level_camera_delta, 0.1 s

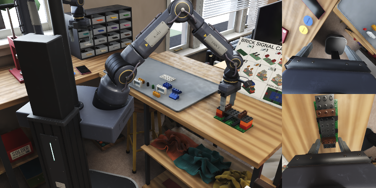R 387 628 1021, 1 100 -2, -79 -1 -62, 60. L -359 431 1465, 0 100 0, 96 0 -29, 110. Base. Camera 700, -1 48 88, 100 3 0

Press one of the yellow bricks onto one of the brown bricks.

R485493511500497500500 L500500500500500500500 B500500500
